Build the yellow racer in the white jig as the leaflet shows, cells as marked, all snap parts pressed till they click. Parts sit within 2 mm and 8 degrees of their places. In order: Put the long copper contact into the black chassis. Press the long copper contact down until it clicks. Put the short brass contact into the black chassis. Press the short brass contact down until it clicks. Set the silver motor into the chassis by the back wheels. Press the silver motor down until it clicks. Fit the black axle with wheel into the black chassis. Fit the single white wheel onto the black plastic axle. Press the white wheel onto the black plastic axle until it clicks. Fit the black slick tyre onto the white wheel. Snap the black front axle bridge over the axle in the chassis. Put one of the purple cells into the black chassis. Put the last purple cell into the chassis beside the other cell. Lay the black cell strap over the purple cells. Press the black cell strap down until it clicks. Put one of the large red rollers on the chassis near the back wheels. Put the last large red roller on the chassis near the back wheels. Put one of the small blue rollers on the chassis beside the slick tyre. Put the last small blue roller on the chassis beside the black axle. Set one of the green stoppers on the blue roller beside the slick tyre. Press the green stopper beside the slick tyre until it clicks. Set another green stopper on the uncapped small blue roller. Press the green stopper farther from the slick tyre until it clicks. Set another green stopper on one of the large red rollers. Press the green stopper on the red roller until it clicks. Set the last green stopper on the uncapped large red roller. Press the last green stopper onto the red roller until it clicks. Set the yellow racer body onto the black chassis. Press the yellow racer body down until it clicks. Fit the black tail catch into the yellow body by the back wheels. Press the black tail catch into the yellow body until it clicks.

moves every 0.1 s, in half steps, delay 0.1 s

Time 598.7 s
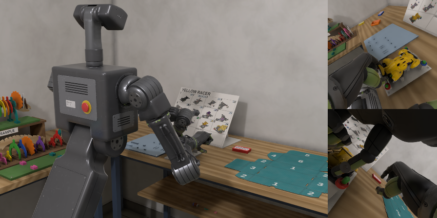C513 R548647683553569549533430563017t515524624i515570625m507544574r490540566l479539560e516629567 L513650688519596518571499429011t515472625i515435625m507456574r490460566l478461559e448590674

hold
L497502499
hold
L497498499
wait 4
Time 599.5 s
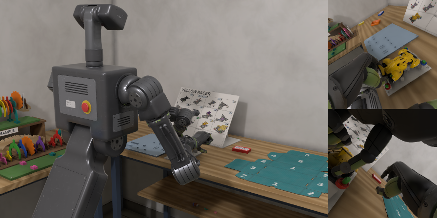C513 R548647683553569549533430563017t515524624i515570625m507544574r490540566l479539560e516629567 L513650688519596518571499429011t515472625i515435625m507456574r490460566l478461559e449590674

hold
L496498500t500494500i501506500
hold
Lt500497500i500501500
L498498501t500492497i501508497m500500499r500500499
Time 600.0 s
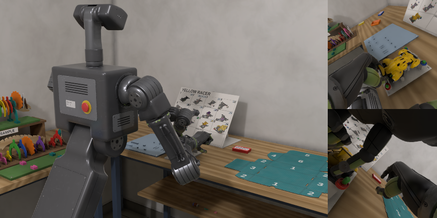C513 R548647683553569549533430563017t515524624i515570625m507544574r490540566l479539560e516629567 L513650688519596518571499429009t515470625i515437626m507456574r490460566l478461559e448590674

Lm500500498r500500498l501500499
Lt500490498i501510498l501500498
Lt500492498m500500498r500500498
Lt500495499m500500498
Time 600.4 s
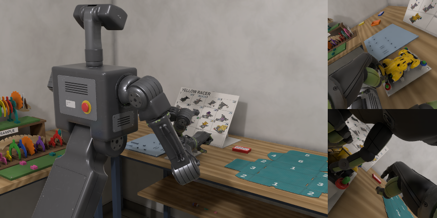C513 R548647683553569549533430563017t515524624i515570625m507544574r490540566l479539560e516629567 L513649688519596518571499429002t516465623i516440625m507456573r490460564l479461559e448590674

Lt500495498i501506498l500499499
Lt500493498i501507497m500500498r500499499l500499499
hold
Lt500491497i501509497r500499498l500500499
